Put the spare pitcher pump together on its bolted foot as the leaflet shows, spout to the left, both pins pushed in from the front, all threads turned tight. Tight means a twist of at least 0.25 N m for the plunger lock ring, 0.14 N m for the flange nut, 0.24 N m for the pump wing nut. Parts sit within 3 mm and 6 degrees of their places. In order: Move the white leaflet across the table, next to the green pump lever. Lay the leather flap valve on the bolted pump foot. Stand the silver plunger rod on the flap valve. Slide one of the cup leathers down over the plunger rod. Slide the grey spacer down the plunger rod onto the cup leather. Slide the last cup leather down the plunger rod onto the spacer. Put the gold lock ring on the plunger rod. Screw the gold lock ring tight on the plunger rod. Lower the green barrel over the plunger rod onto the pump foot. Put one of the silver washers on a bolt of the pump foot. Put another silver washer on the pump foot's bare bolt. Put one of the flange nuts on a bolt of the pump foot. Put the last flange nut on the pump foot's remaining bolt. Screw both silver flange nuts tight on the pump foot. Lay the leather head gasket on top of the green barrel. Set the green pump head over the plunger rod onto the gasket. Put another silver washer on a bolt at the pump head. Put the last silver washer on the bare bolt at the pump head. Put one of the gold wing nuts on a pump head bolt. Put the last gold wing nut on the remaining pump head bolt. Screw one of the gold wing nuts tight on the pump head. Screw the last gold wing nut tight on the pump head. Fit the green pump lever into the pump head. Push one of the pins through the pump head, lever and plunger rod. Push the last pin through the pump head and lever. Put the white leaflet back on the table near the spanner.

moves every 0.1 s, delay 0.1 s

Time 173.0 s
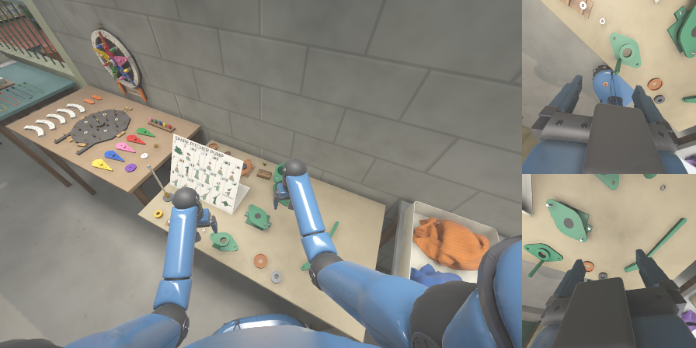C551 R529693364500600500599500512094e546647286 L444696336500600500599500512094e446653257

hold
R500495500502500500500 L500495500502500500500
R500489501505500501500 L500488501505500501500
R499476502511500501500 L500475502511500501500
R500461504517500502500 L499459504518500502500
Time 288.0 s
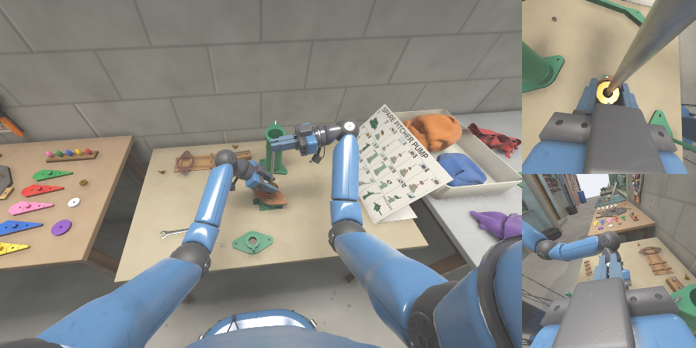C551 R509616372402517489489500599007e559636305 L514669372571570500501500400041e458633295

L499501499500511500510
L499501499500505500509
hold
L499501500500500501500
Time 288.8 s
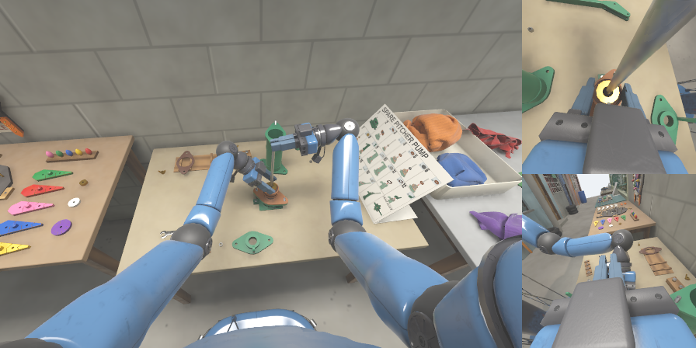C551 R509615372402517489488500599007e559636305 L513670371570571490485500401050e458630299

L501500501500489500500
L500501502500480500500
L500500502500470500500
L500500502501462500500
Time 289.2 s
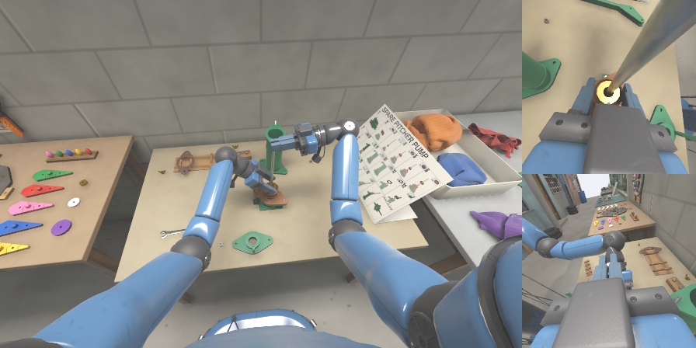C551 R509615372402517489488500599007e559636305 L513670372570571506509500400050e457635292

L499499503501457500500
L499499503500456500500
L499500503500457500500
L498500503500459500500
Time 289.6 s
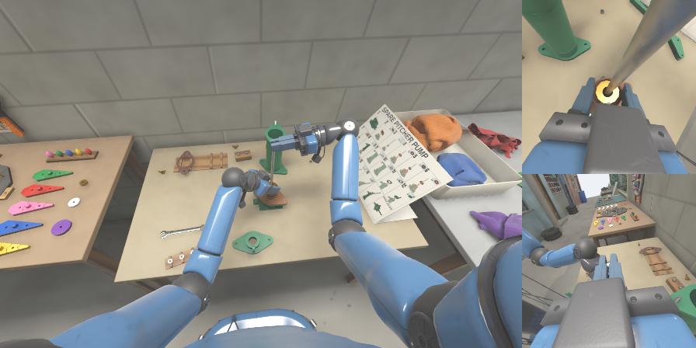C551 R509615372402517489488500599007e559636305 L513670374547571552573501432050e459648270

L497500502500461500500
L497500502500461500500
L497501501500461500500
L496501501500459500500
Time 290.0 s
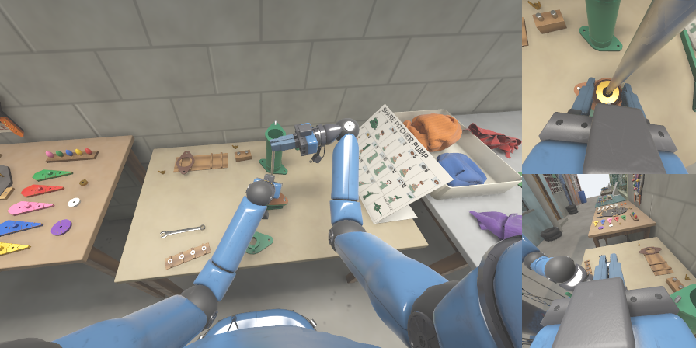C551 R509616372402517489488500599007e559636305 L512670374510571570599500485050e466648267

L496500500500456500500
L497499499500457500500
L497498499500461501500
L498499499500472501500
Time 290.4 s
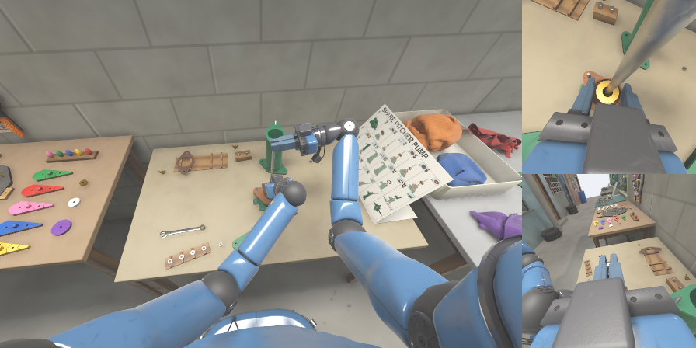C551 R509615372402517489488500599007e559636305 L510670374466571562588500547050e480639276

L499499499500484500494
L499500499500493500500
hold
L499500499
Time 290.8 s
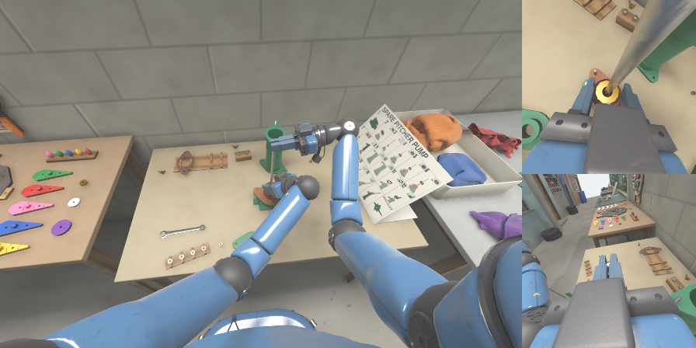C551 R509615372402517489488500599007e559636305 L510670374457570557580500560050e484635280

L500499500500500500494
L500500500
L500500500500500499494
hold
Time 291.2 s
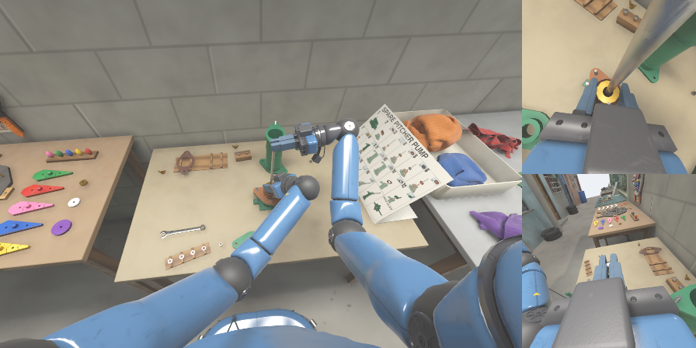C551 R509615372402517489488500599007e559636305 L510669374457570557580500560042e484636280

L500500500500501500500
L500500501500506500500
L501500501500514500500
L502500501500526500500
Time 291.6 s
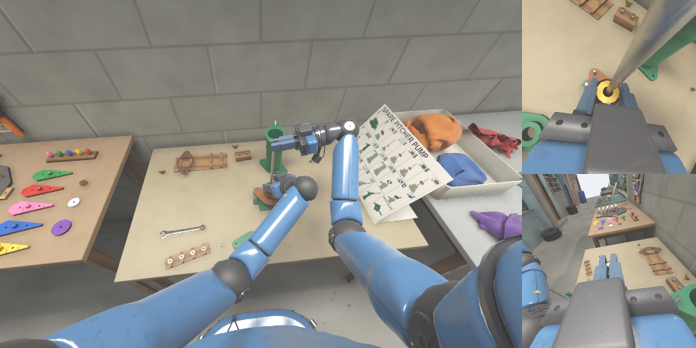C551 R509615372402517489489500599007e559636305 L510669374461571559584500554041e482637279

L503501501500537500500
L503501501500542500500
L503501500500543500500
L503501500500541500500
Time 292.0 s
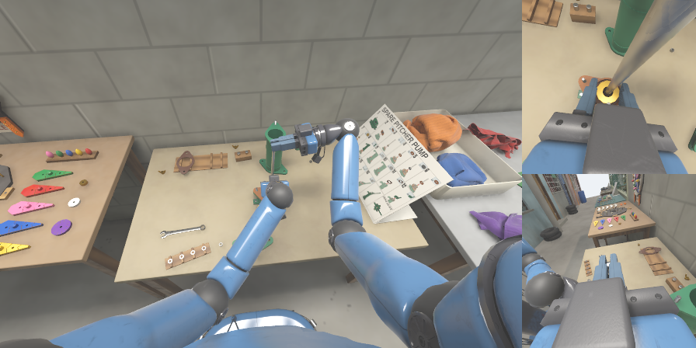C551 R509616372402517489489500599007e559636305 L512669374506571571600500492041e467648268

L503501499500539501500
L503501499500539501500
L503501498500539500500
L503501498500540500500
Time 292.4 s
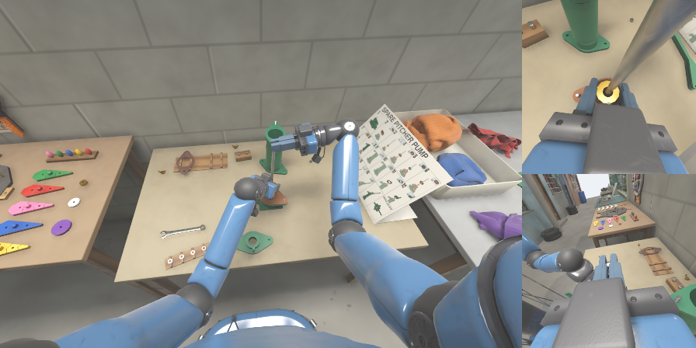C551 R509615372402517489489500599007e559636305 L513669374545570555577500437041e459649269

L502501497500542501500
L502502497500544501500
L502502497500544501500
L501501497500538501500
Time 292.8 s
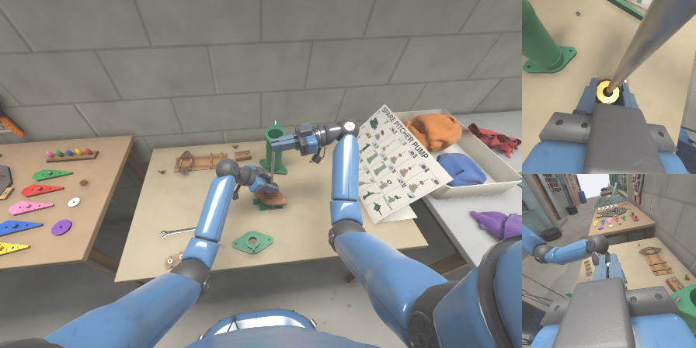C551 R509616372402517489489500599007e559636305 L514669373570570515521500402041e457640286

L500501497500531501500
L500501498500521501500
L500501498500512501500
hold
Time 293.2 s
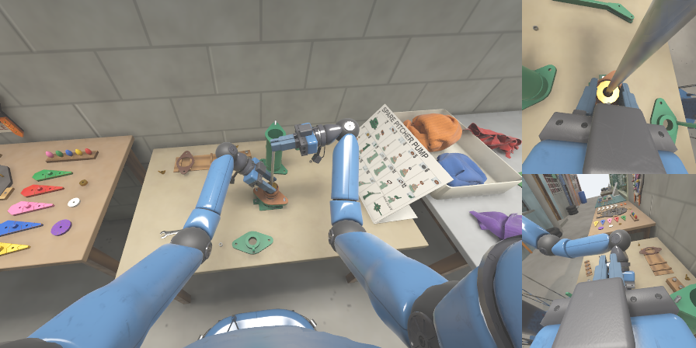C551 R509615372402517489489500599007e559636305 L514669372571570492488500401041e458631297

L500501499500502500500
hold
hold
L500501500500499501510
L500501500500499501509
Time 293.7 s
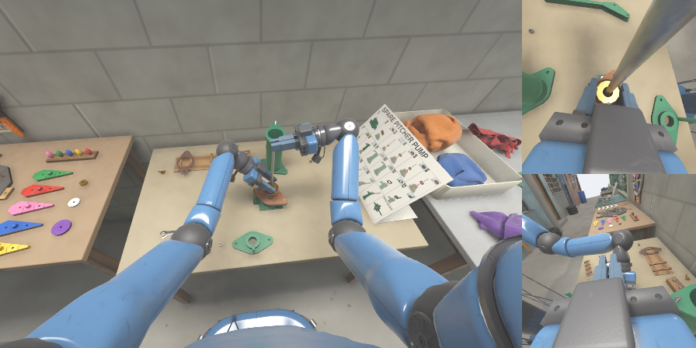C551 R509615372402517489489500599007e559636305 L514669372570570490485500401041e458630299

L500501500500500500500
hold
L500500500
hold
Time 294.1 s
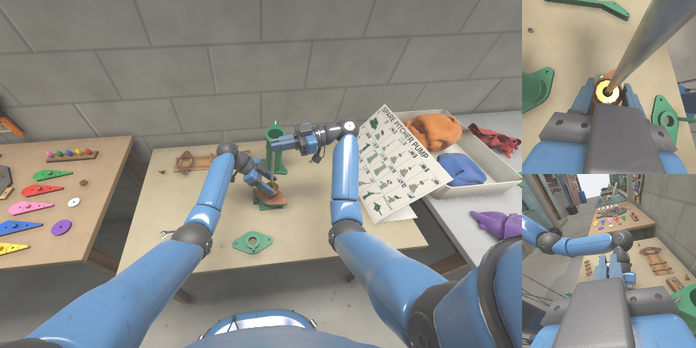C551 R509615372402517489488500599007e559636305 L514670371570570490485500401051e458629299

L500499500500499500500
L500499500500495500500
L500500501500489500500
L500500502500480500500
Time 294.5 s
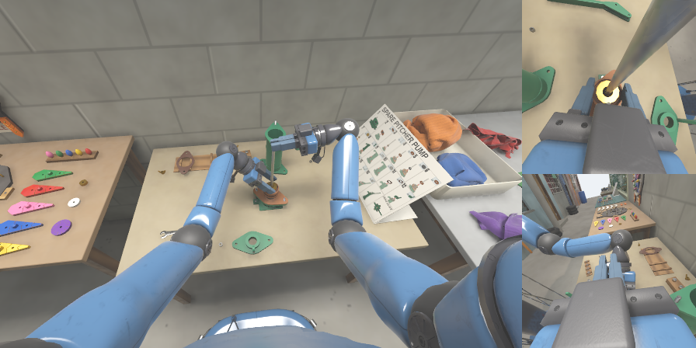C551 R509615372402517489488500599007e559636305 L514670372571571494491500400050e458633296

L500500502500470500500
L500500502500462500500
L499500503500457500500
L499499504500456500500
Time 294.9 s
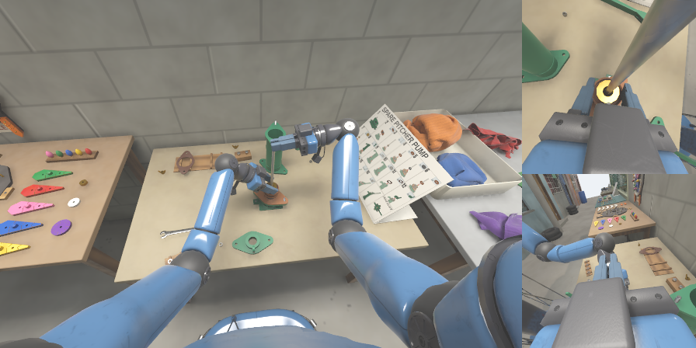C551 R509615372402517489488500599007e559636305 L513670373565571528539500408050e457645278

L498500503500457500500
L498500502501459500500
L497500502501461500500
L497500502500461500500
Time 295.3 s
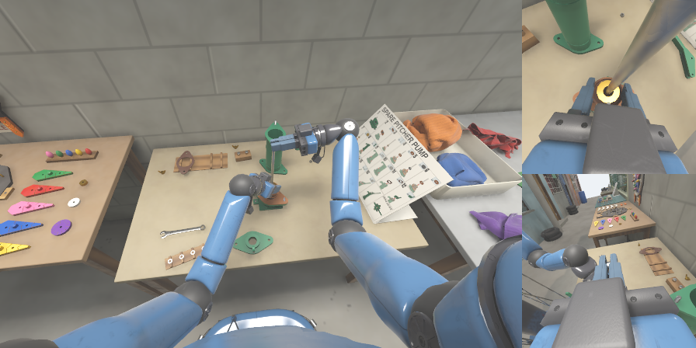C551 R509615372402517489488500599007e559636305 L512670374535571562587501450050e461649267

L497500501500460500500
L497500501500459500500
L496500500500457500500
L496500499500457500500
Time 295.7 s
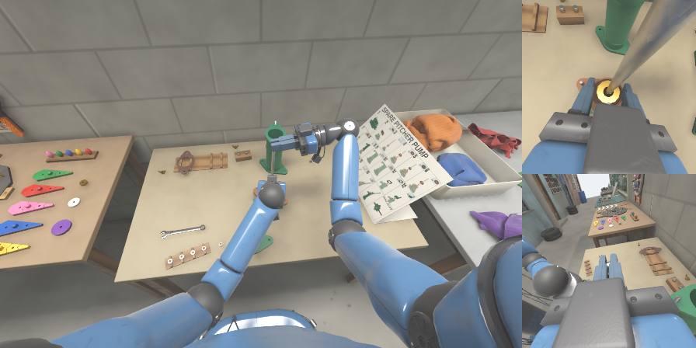C551 R509615372402517489488500599007e559636305 L511670374499571571600500502050e469647268

L497499499500461500500
L498499499500472500500
L499499499500484500494
L499499499499493500500
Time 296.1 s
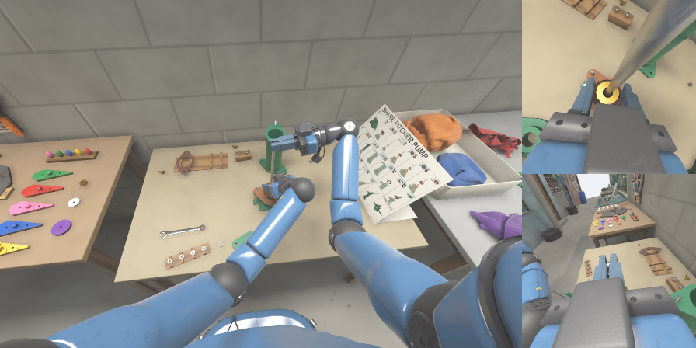C551 R509615372402516489488500599007e559636305 L510670374461570560584500555050e481637278

hold
hold
hold
L500500500500500500494
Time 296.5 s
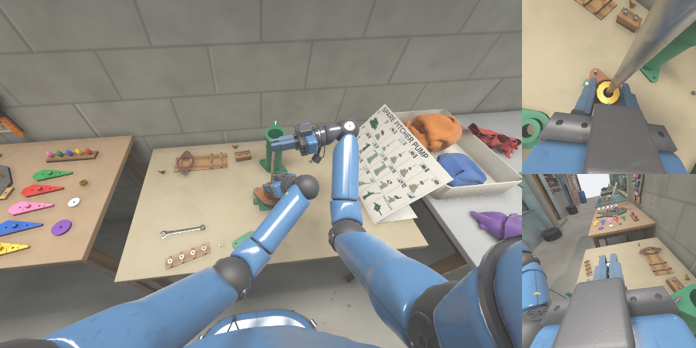C551 R509615372402517489488500599007e559636305 L510669374458571557580500560044e483635280

hold
L500500500500500500494
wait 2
L500500500500501500500
L500500500500506500500
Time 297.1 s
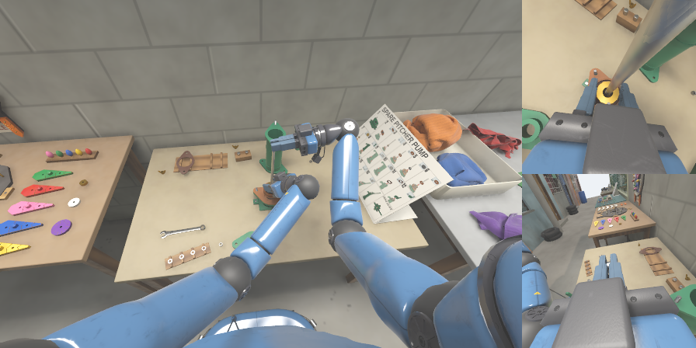C551 R509615372402517489488500599007e559636305 L510669374458571557581500559041e483636280

L501501500500513500500
L502501501500526500500
L503501501500538500500
L503501500500542500500
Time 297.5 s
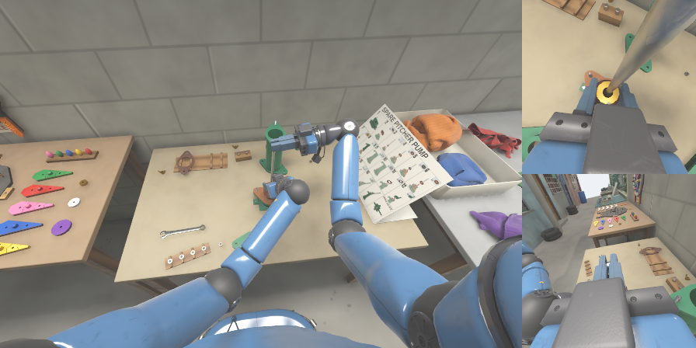C551 R509616372402517489489500599007e559636305 L511669374477571567595500533041e478641275

L503501500500543500500
L503501499500542500500
L503501499500539501500
L502501499500538501500
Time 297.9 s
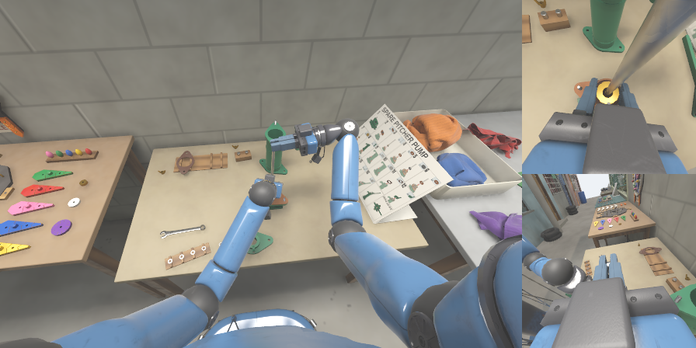C551 R509615372402516489489500599007e559636305 L512669374527571566593500462041e462649267

L502501498500539500500
L502501498500541500500
L502502497500542501500
L502502497500543501500
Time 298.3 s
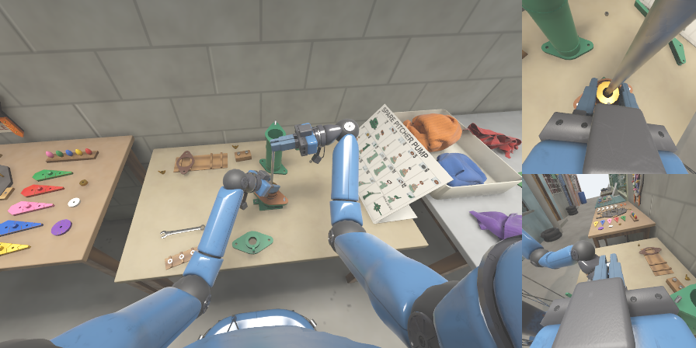C551 R509615372402516489489500599007e559636305 L513669373557570542560500420041e458647272

L501502497500544501500
L500501497500539501500
L499501497500531501500
L499501498500521501500
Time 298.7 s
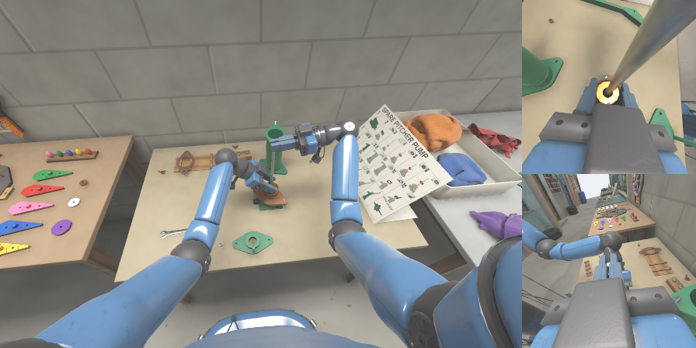C551 R509615372402516489489500599007e559636305 L514669372571570498497500400041e457634294

L499501498500513501510
L499501499500506500509
hold
hold
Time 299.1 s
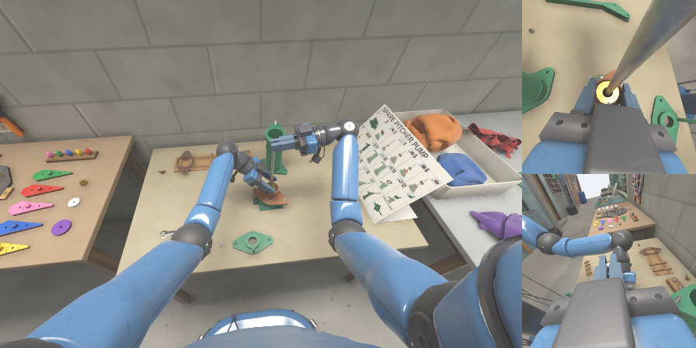C551 R509615372402516489489500599007e559636305 L514670371571570490485500401051e458630299

L500500500500499501500
L500500500500495501500
L501499501500490500500
L501500502500480500500
